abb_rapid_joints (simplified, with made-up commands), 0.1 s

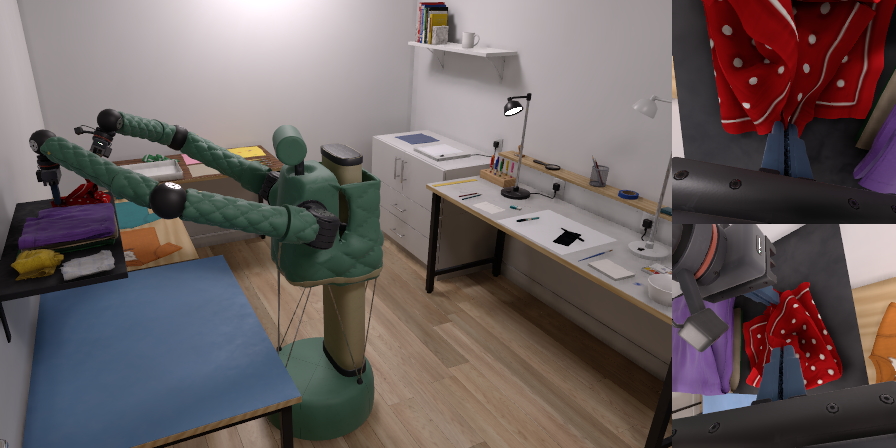R joints 117 46 -86 99 99 -74 57, 821 -164 467, 50 36 -79, 10 -93 -36, 2. L joints 110 2 -86 48 102 -107 -135, 932 -110 394, -1 1 -100, 6 100 1, 3. Torso joints 481. Base. Camera 754 1901 1065, -37 -84 -40, -91 41 0
T_ROB_R: MoveAbsJ [117.5,46.4,-86.2,99.2,99.2,-73.9,56.9], v10, fine, tool0;
T_ROB_R: g_MoveTo 1.9;
T_ROB_L: MoveAbsJ [110.2,2.1,-85.8,48.1,102.0,-107.0,-134.9], v10, fine, tool0;
T_ROB_L: g_MoveTo 3.2;
Set_torso [481.0];
Set_base [0.0,0.0,0.0];

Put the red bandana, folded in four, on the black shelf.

T_ROB_R: MoveAbsJ [117.5,46.3,-86.2,99.2,99.2,-73.9,57.0], v10, fine, tool0;
T_ROB_R: g_MoveTo 5.3;
T_ROB_L: MoveAbsJ [109.9,-0.3,-85.5,44.9,101.0,-106.6,-136.8], v150, fine, tool0;
T_ROB_L: g_MoveTo 5.4;
